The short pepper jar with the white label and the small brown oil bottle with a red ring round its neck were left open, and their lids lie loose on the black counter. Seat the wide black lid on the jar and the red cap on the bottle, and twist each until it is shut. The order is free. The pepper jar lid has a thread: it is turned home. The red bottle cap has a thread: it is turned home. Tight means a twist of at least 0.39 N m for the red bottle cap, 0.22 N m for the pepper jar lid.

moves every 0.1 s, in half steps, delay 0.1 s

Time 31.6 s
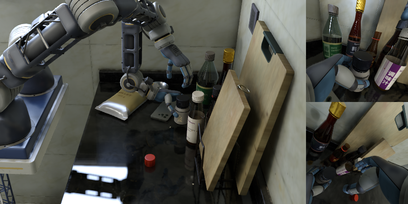C532 R524652522499600500582501443059t512504604i518575605m504575605r490575602e464575469 L532690531549549428417502445044t513489604i517433605m503431605r489432602e475591561

R521478504500466500500 L554510508
R521476504500466500500 L538510507
R525478506500466500500 L523510504
R537482503500468500500 L513508502
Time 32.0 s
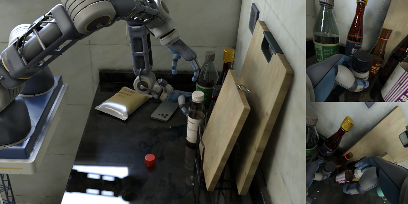C532 R530647524499600499594501467059t512504604i518575605m504575605r490575602e463574465 L542693532549549428417502445044t512489604i517433605m503431605r489432602e477595561

R553488499502470500500 L506504501
R566496496502474500500
R574502495500478500500e535548492
R574506495500480500500
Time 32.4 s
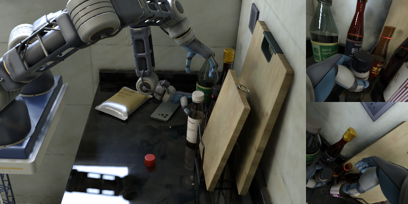C532 R544646523499600500599501487059t512504604i518575605m504575605r490575602e469581462 L543694532549549428417502444044t512489604i517433605m503431605r490432602e478596561

R564512494500484498500
R542522496500488498500 Lt503463489r501506499
R522526498
R508522499500498500500
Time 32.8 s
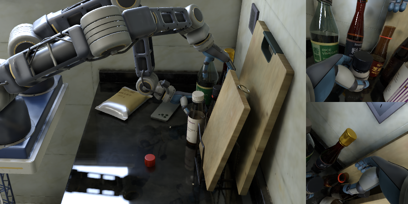C532 R555651522499600499600501496059t512504604i518575605m504575605r490575602e474589463 L543694532549549428417502444044t512489604i517433605m503431605r490432602e478596561

R498514500
R496506501
hold
hold
